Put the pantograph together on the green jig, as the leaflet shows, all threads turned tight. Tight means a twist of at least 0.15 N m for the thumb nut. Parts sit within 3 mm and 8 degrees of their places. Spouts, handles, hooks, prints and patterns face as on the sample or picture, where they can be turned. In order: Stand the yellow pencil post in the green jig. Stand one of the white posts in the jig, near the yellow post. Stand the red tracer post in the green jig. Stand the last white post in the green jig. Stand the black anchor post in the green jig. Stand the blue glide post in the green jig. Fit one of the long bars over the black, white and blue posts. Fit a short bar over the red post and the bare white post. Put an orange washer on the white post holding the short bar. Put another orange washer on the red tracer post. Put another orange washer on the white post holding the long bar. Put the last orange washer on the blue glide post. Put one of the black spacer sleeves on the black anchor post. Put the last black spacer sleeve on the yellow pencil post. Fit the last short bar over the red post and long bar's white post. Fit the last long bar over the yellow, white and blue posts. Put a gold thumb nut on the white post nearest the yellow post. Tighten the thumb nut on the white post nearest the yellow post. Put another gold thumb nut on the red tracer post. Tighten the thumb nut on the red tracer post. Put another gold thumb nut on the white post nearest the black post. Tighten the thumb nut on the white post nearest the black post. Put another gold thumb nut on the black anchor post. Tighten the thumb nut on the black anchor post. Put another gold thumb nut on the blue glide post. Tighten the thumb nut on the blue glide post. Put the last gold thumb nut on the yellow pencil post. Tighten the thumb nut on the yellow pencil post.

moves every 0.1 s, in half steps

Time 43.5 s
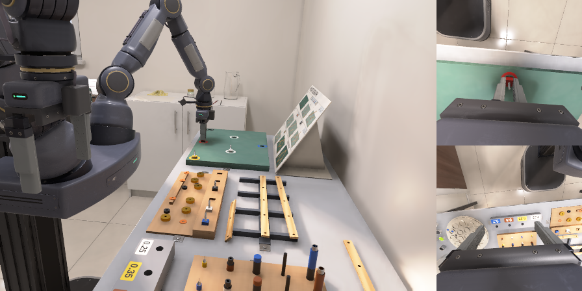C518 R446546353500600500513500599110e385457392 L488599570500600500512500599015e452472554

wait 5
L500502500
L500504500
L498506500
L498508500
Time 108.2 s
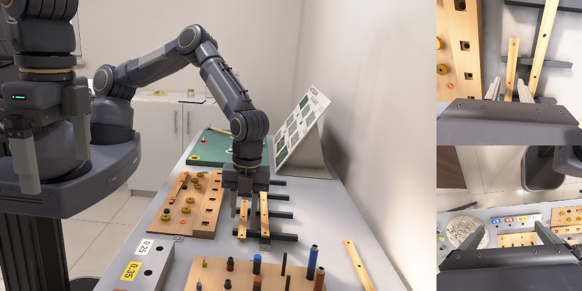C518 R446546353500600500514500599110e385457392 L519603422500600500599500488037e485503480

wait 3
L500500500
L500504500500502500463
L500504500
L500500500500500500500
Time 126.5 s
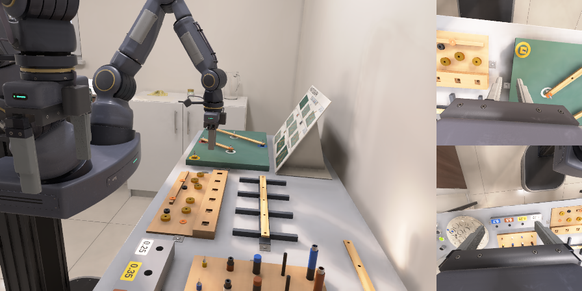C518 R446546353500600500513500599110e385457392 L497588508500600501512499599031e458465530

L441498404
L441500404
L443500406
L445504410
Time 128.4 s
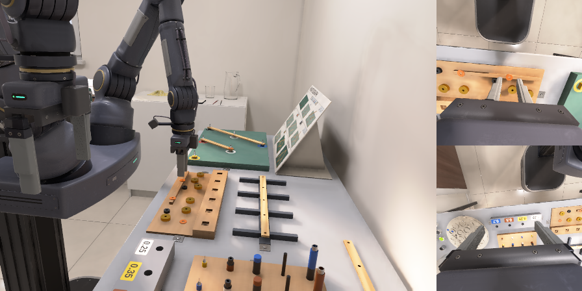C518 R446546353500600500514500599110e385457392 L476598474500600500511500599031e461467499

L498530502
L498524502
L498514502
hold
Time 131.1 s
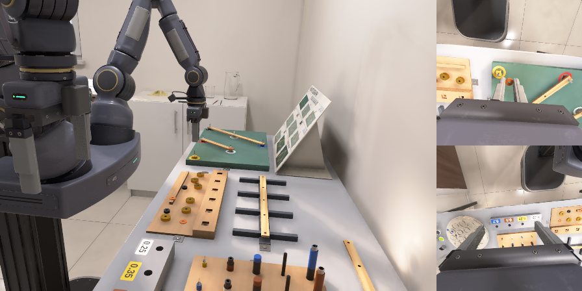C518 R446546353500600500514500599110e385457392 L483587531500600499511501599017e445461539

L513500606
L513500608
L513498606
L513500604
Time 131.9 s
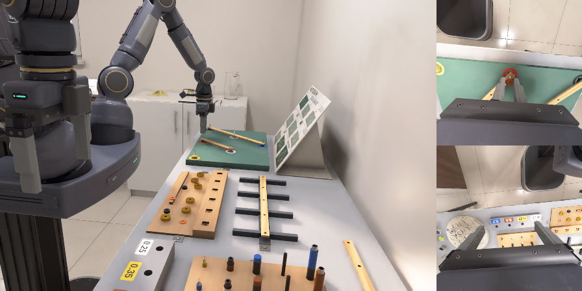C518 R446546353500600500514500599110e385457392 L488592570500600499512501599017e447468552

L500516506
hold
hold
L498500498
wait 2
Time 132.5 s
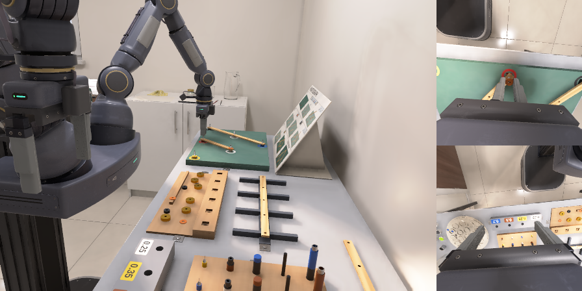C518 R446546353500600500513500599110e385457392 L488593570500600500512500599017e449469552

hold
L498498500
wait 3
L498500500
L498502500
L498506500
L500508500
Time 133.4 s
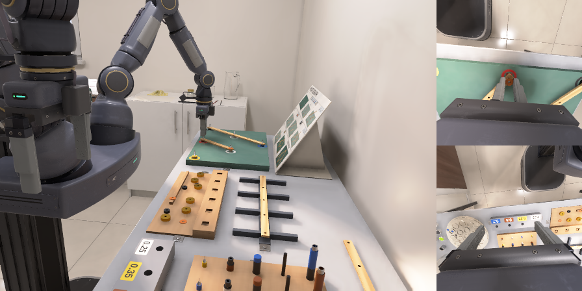C518 R446546353500600500513500599110e385457392 L488594570500600500512500599017e450469553

L500508500
L498508500
L498510500
L498510500
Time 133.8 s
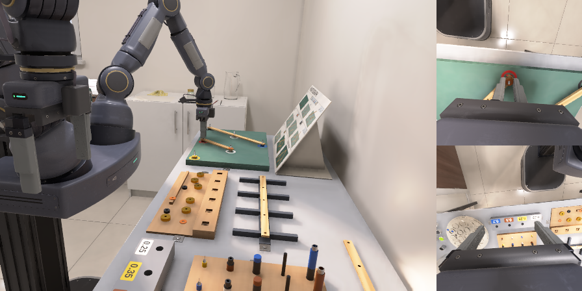C518 R446546353500600500514500599110e385457392 L488596570500600500512500599017e451471553

L498510500
L498508500
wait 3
L498500500500500500510
hold
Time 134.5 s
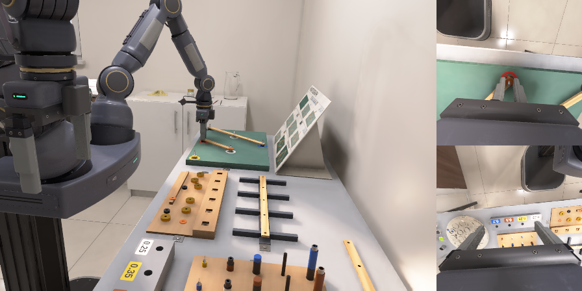C518 R446546353500600500513500599110e385457392 L488598570500600500512500599017e453472554

hold
hold
hold
hold
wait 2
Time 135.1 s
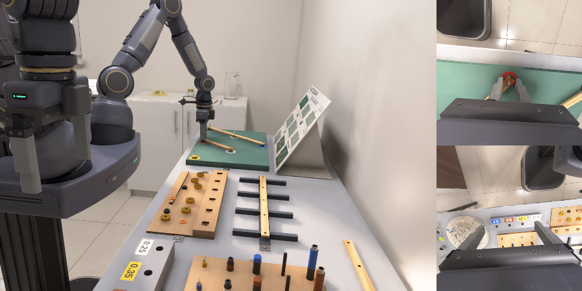C518 R446546353500600500514500599110e385457392 L488598570500600500512500599027e453472554

L498482500
L498464496500500500504
L495452470
L492452440
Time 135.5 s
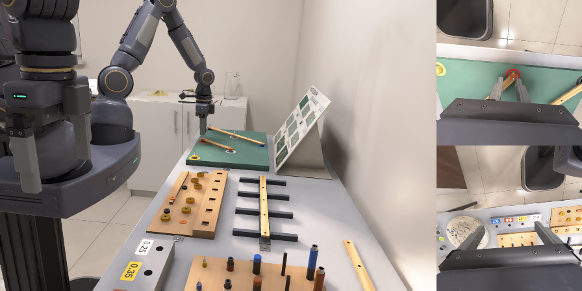C518 R446546353500600500514500599110e385457392 L488591565500600500512500599027e448468551

L489468416
L485486400
L485496394
L485498392
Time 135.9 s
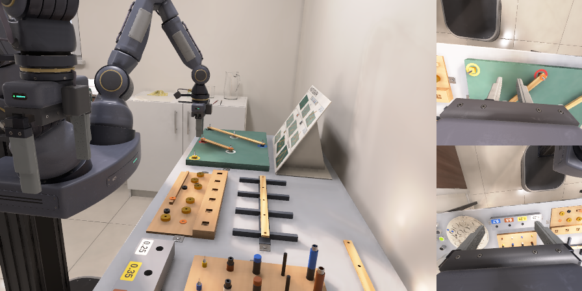C518 R446546353500600500513500599110e385457392 L485588543500600500512500599031e444463544

L485500394
L485500394
L485500392
L485500390
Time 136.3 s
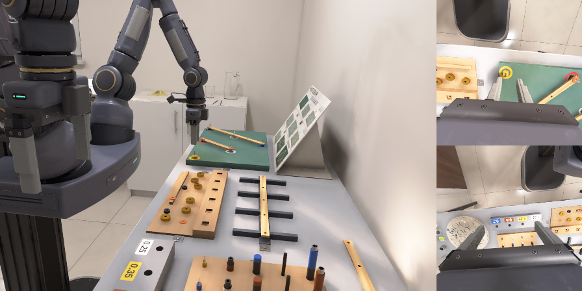C518 R446546353500600500513500599110e385457392 L483588523500600500512500599031e446461536

L485500392
L483498391
L483498391
L485500394
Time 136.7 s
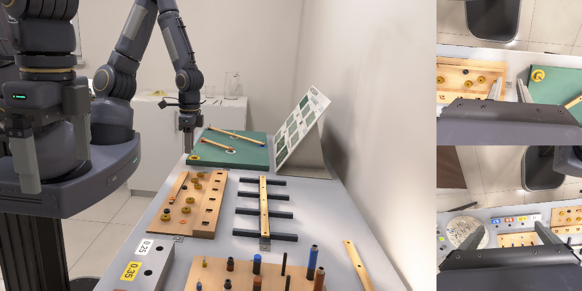C518 R446546353500600500513500599110e385457392 L479588496500600500512500599031e451460523

L485500392
L485500392
L485498394
L485498394e512512434
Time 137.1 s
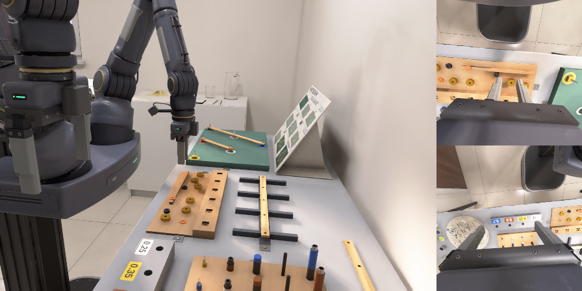C518 R446546353500600500513500599110e385457392 L476588472500600500512500599031e454461507

L485500392e510516434
L487504394
L485516402
L488528418
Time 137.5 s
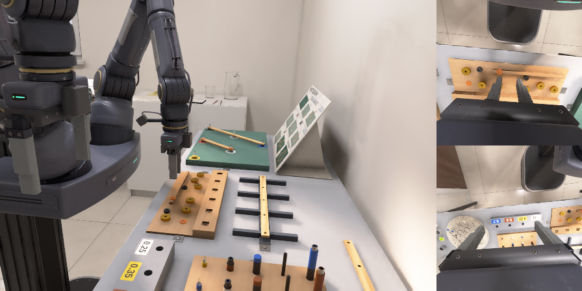C518 R446546353500600500513500599110e385457392 L473590449500600500512500599031e455466491

L493536452
L496534484
L498518500
hold
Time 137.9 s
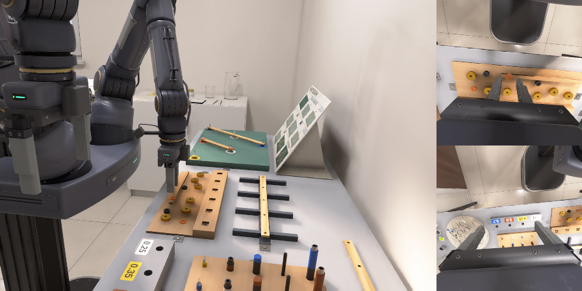C518 R446546353500600500513500599110e385457392 L473596445500600500512500599031e458470482

L500500502
hold
hold
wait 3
L498508502
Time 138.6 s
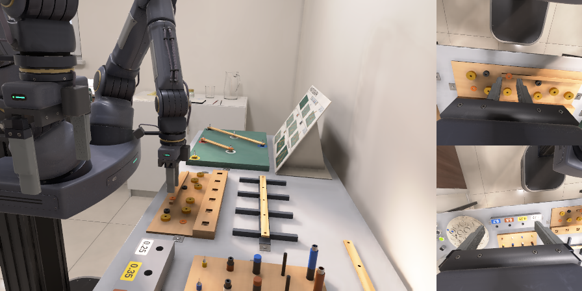C518 R446546353500600500514500599110e385457392 L473596445500600500512500599031e458470482

L498518502
L498526500
L498530500
L498522502
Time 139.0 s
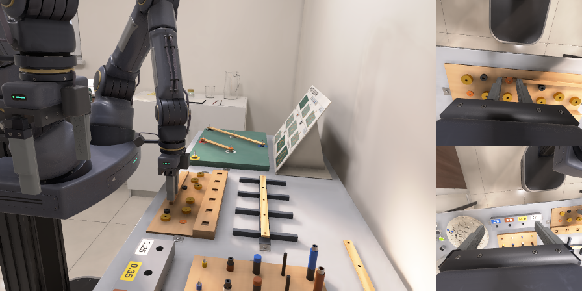C518 R446546353500600500513500599110e385457392 L473602445500600500512500599031e459474478

L498512502500500500500
L498506502
hold
L500500502500500500469
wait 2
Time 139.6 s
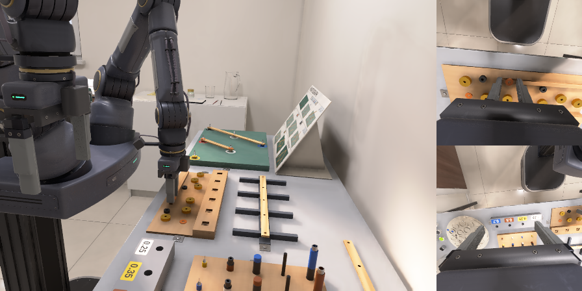C518 R446546353500600500514500599110e385457392 L473603445500600500512500599031e460475477

hold
hold
hold
hold
hold
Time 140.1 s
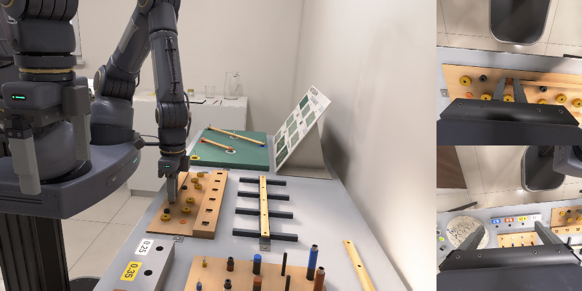C518 R446546353500600500513500599110e385457392 L473603444500600500512500599017e460475477

L498484502
L498464504
L502442514
L509428530
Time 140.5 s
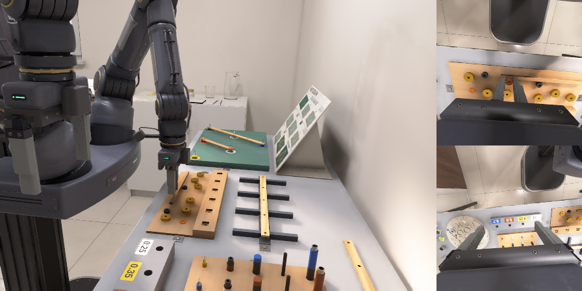C518 R446546353500600500513500599110e385457392 L473596446500600500512500599017e458470483

L518442559
L527462587
L533482601
L533494603
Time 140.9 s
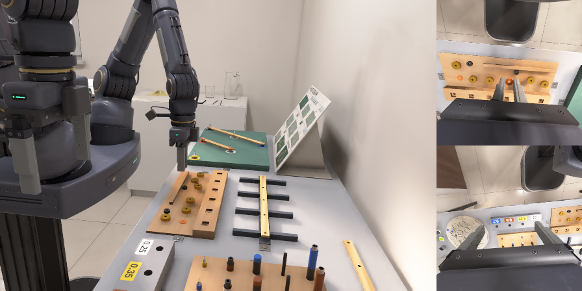C518 R446546353500600500513500599110e385457392 L479587462500600500512500599017e456464500

L533500603
L533500603
L533500601
L533500603
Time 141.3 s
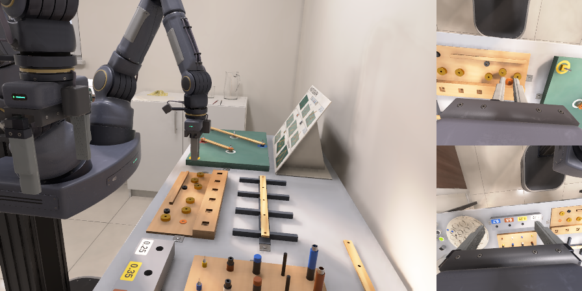C518 R446546353500600500514500599110e385457392 L486587484500600500512500599017e457463515

L533498603
L533498605
L533498603
L533500603
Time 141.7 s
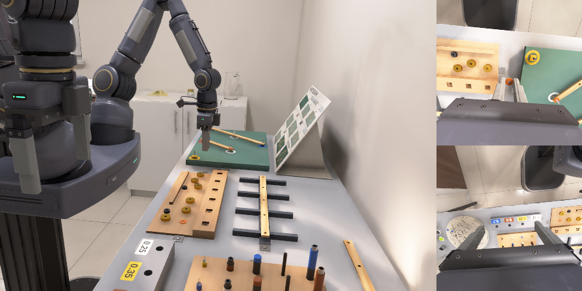C518 R446546353500600500513500599110e385457392 L494587507500600500512500599017e456464528

L531500599
L533498601
L533498601
L533498603
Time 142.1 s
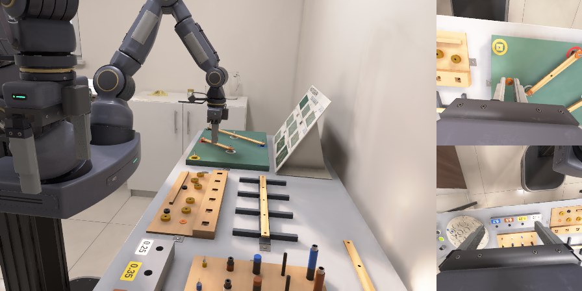C518 R446546353500600500514500599110e385457392 L501587529500600500512500599017e456466538

L533500603
L533500603
L533498601
L533498601
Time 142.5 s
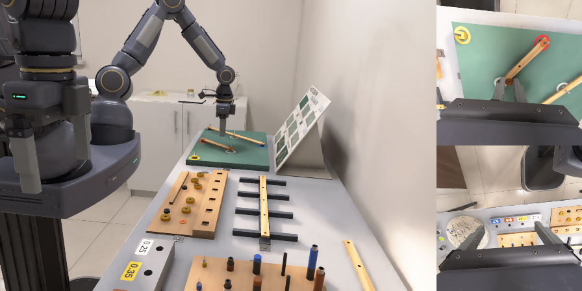C518 R446546353500600500513500599110e385457392 L509587551500600500512500599017e457470546

L533500601
L531500599
L531498599
L533500599
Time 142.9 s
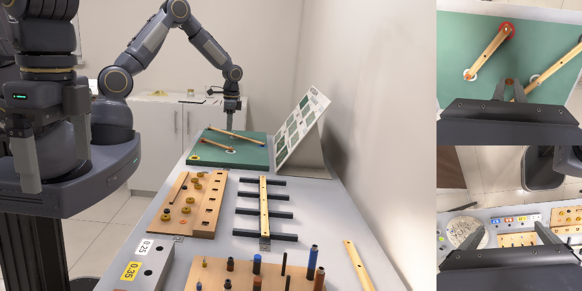C518 R446546353500600500513500599110e385457392 L517587573500600500512500599017e461477553

L529508593
L526516581
L516522553
L505524522
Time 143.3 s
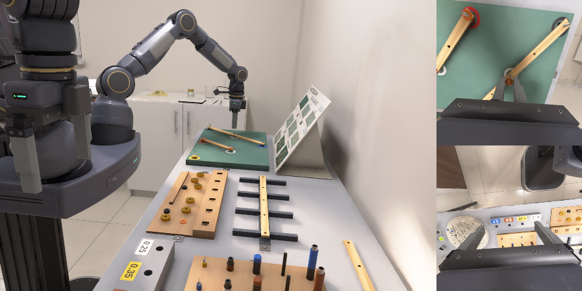C518 R446546353500600500513500599110e385457392 L522591590499600500512500599017e466487560

L500516506
hold
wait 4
L498498498
hold
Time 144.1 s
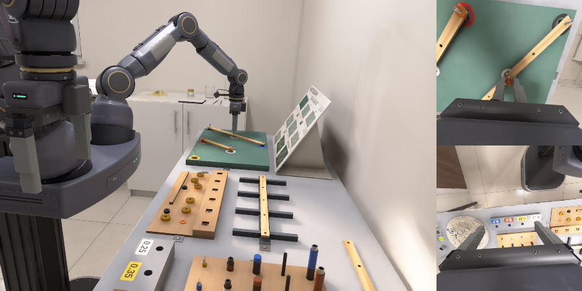C518 R446546353500600500513500599110e385457392 L522593591500600500512500599017e467488561

L498498498
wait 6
L500500498
L500502498
L498506500
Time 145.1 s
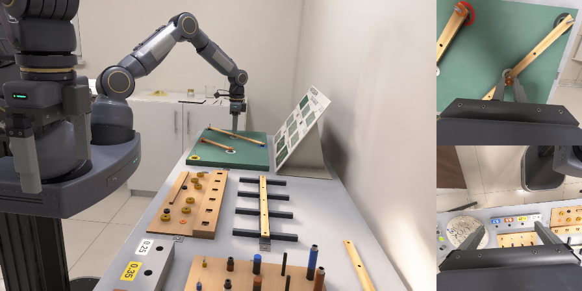C518 R446546353500600500513500599110e385457392 L523594591500600500512500599017e467488561

L498508500
L498510500
L498510500
L498508500
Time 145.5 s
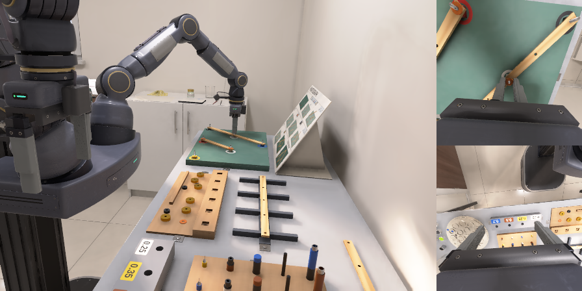C518 R446546353500600500514500599110e385457392 L523596591500600500512500599017e468490561

L498508500
L498510500
L498508500
hold
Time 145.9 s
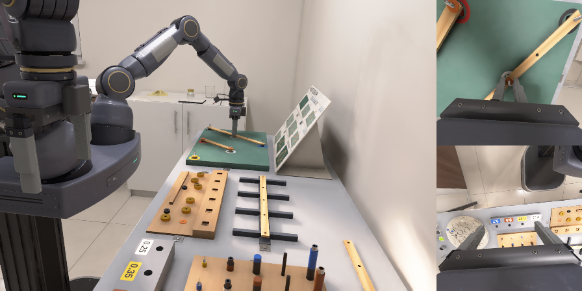C518 R446546353500600500513500599110e385457392 L523598591500600500512500599017e469491561

hold
hold
L498498500500500500510
hold
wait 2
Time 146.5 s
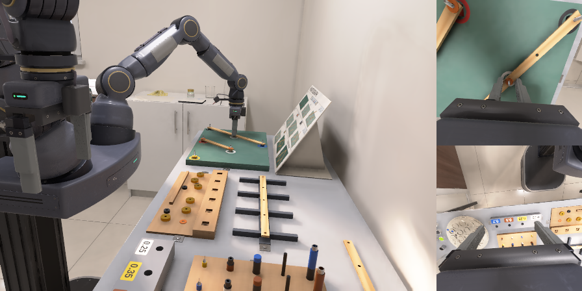C518 R446546353500600500513500599110e385457392 L523598591500600500512500599027e469491561

hold
hold
L498482498
L498464494500500500504
L493454474
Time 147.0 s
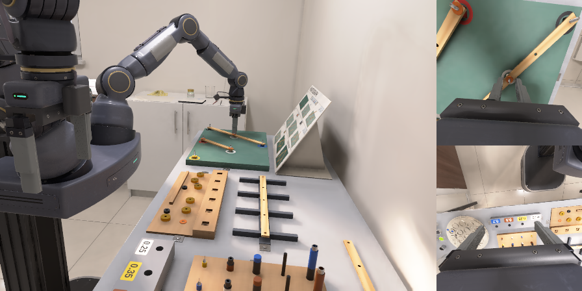C518 R446546353500600500513500599110e385457392 L523595590500600500512500599027e467489561

L488452448
L480466421
L477484405
L475494397
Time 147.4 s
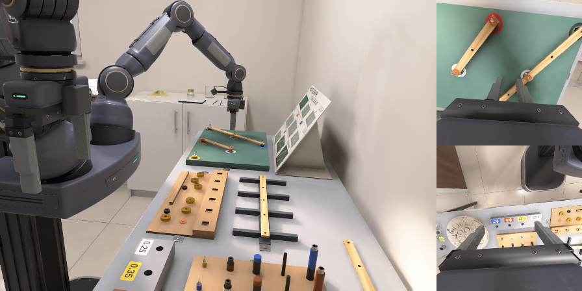C518 R446546353500600500514500599110e385457392 L520588577500600500512500599031e463479554

L475498397
L473500395
L473498395
L473498397
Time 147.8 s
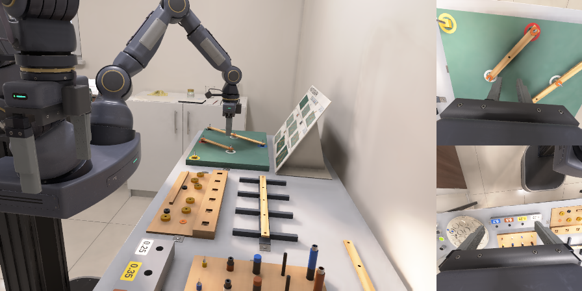C518 R446546353500600500513500599110e385457392 L514588552500600500512500599031e460472545

L475498397
L475498395e495484470
L475498399
L473500395
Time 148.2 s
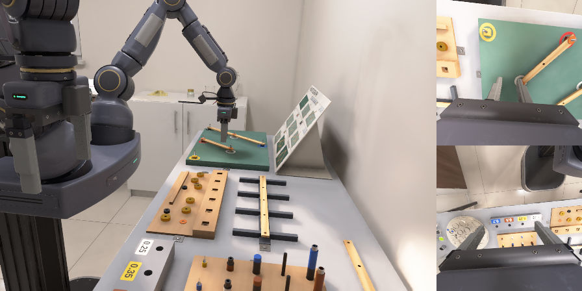C518 R446546353500600500513500599110e385457392 L509587530500600500512500599031e459468538

L473500397
L475500397
L473498397
L473498399
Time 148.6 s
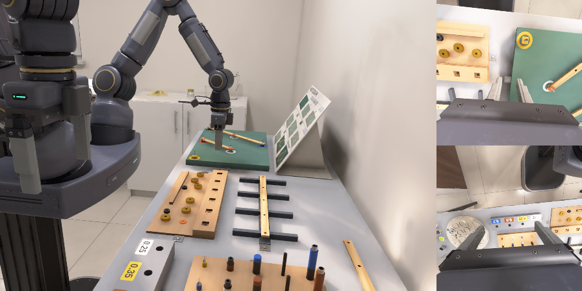C518 R446546353500600500513500599110e385457392 L503588507500600501512499599031e461466527

L473498395
L475500399
L475500397
L477498399
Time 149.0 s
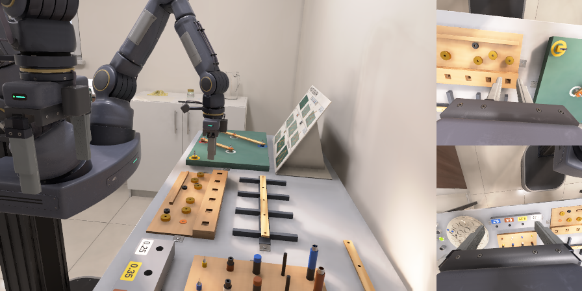C518 R446546353500600500514500599110e385457392 L498588487500600501512499599031e462466514

L475498397
L473500397
L475500399
L475498399
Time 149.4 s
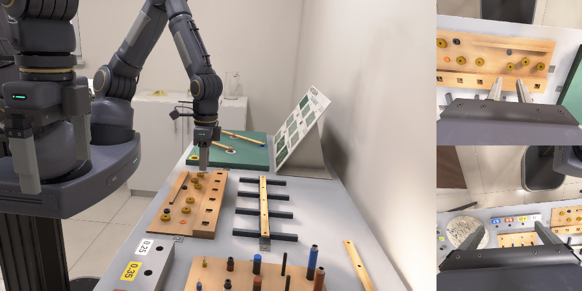C518 R446546353500600500513500599110e385457392 L493588461500600501512499599031e463468500

L475498399
L475498399
L475500399
L475502401
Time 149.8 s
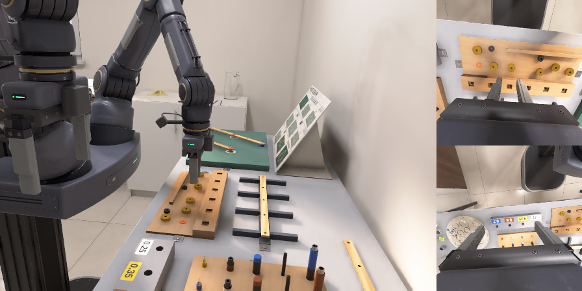C518 R446546353500600500513500599110e385457392 L488588441500600501512499599031e461472485

L475506403
L478524417
L482542433
L491544464
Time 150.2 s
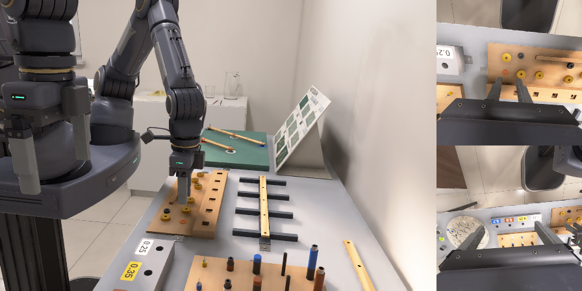C518 R446546353500600500514500599110e385457392 L483593420499600501512499599031e460479470

L496534490
L500520502
hold
hold
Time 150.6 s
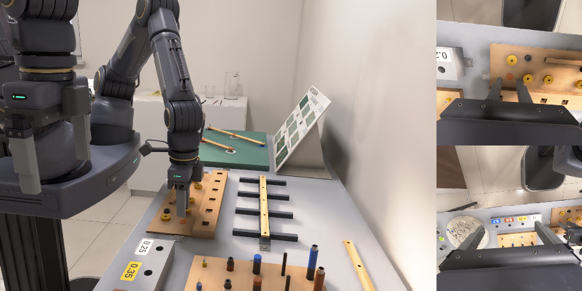C518 R446546353500600500513500599110e385457392 L483598418500600500512500599031e461483467

hold
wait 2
L498498506
hold
hold
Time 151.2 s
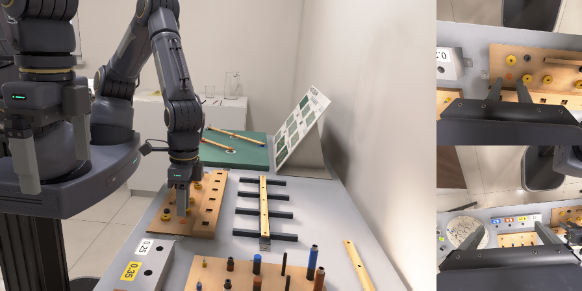C518 R446546353500600500513500599110e385457392 L483598419500600500512500599031e461482468

hold
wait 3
L498508502
L498520502
L500528502
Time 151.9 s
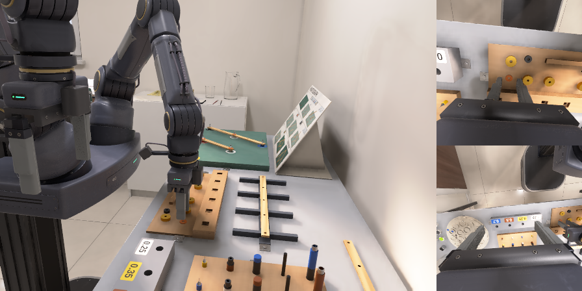C518 R446546353500600500513500599110e385457392 L483600419500600500512500599031e461483467

L500528500
L500522502
L498514502
hold
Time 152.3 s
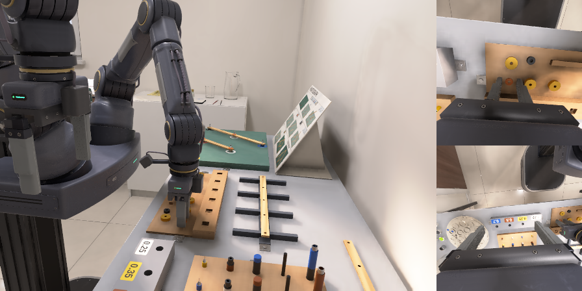C518 R446546353500600500513500599110e385457392 L483605419500600500512500599031e463487465

hold
L498500502500500498469
hold
hold
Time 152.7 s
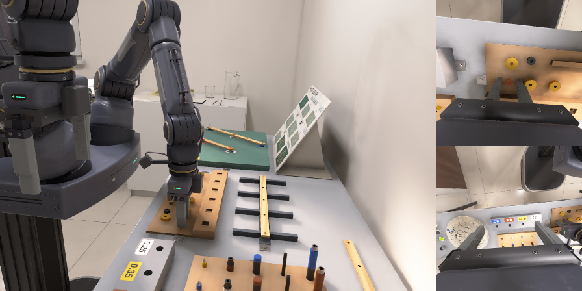C518 R446546353500600500514500599110e385457392 L483605419501600500512500599031e462486464

hold
hold
L500500504500500500500
hold
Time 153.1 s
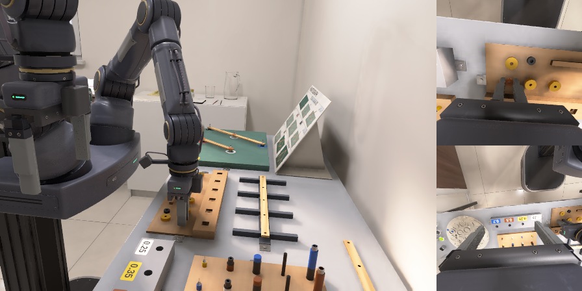C518 R446546353500600500513500599110e385457392 L483605419500600500512500599017e462486464

hold
hold
L498482502
L498462502
L502438506
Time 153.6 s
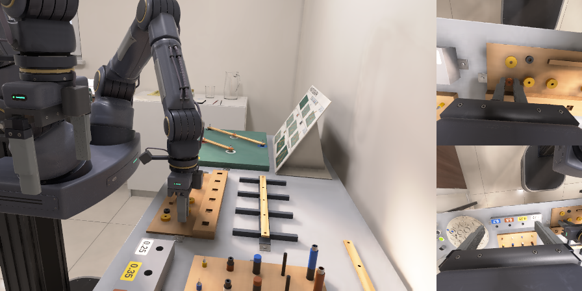C518 R446546353500600500513500599110e385457392 L483602419500600500512500599017e461484466

L507428520
L521434549
L536452579
L543474597
